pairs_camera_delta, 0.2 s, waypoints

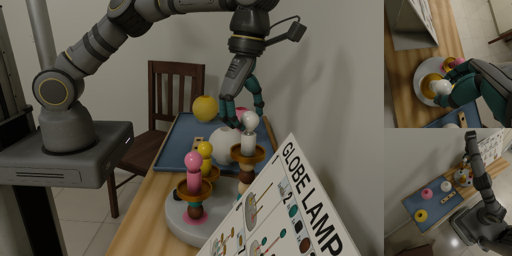R 106 -19 526, 42 75 51, -80 57 -19, 32, tips 13 17 105, 18 62 105, 4 61 105. Base. Camera 410, -3 -93 -38

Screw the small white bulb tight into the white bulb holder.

position x=+2 y=+0 z=-1 rotation rx=-1.4 ry=-28.4 rz=-11.6 grip=+13 thumb thumb_x=+0 thumb_y=-6 thumb_z=+0 index index_x=+0 index_y=+6 index_z=+0 middle middle_x=+0 middle_y=+6 middle_z=+0 | base forward=+0 left=+0 turn_left=+0.0
